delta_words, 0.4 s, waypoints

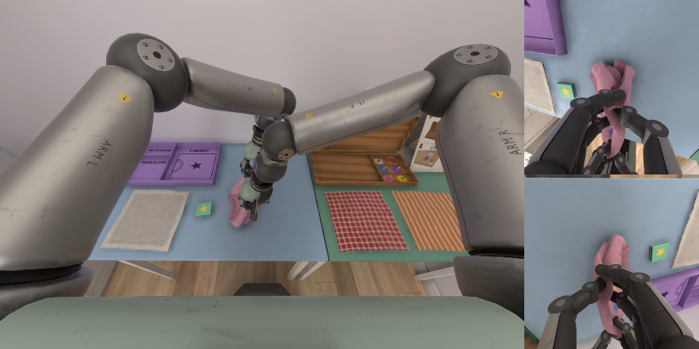R -43 525 293, -26 96 14, -96 -26 0, 4, tips 0 -15 142, 23 -13 140, 0 6 148, -23 -4 145. L -43 523 415, -25 96 -14, 97 26 0, 4, tips 0 10 144, 23 9 140, 0 -11 148, -23 -1 145. Base. Head 0 52. Camera 1443, 0 79 62, 100 0 0

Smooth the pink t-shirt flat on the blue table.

R right 20 down 14 tipright 2 close 4t500517491i500499500m500483492r500490495 L right 20 down 13 near 1 tipright 2 close 4t500478487i500500500m500519492r500510495 B500500500
